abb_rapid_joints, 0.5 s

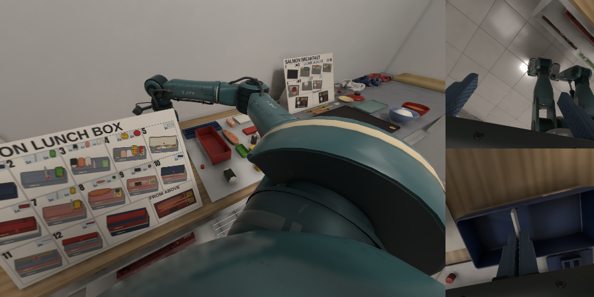R joints 84 50 -83 78 -93 90 -36, 543 -324 65, 2 3 -100, 89 -45 0, 2. L joints 122 85 -89 132 -64 112 -128, 273 330 223, 0 0 -100, 0 -100 0, 110. Torso joints 361. Base. Head -53 42. Camera 80 -67 445, 45 -59 -67, -80 -60 0
T_ROB_R: MoveAbsJ [83.9,49.8,-82.6,77.9,-93.3,89.9,-35.5], vmax, fine, tool0;
T_ROB_R: g_MoveTo 2.0;
T_ROB_L: MoveAbsJ [122.2,85.0,-88.9,132.0,-64.4,112.0,-127.9], vmax, fine, tool0;
T_ROB_L: g_MoveTo 110.0;
Set_torso [360.5];
Set_base [0.0,0.0,0.0];
Set_head [-53.1,42.0];

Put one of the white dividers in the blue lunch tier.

T_ROB_R: MoveAbsJ [80.9,49.5,-83.4,77.1,-94.5,86.5,-35.9], vmax, fine, tool0;
T_ROB_R: g_MoveTo 0.3;
T_ROB_L: MoveAbsJ [122.1,84.9,-89.0,131.9,-64.5,112.0,-127.9], vmax, fine, tool0;
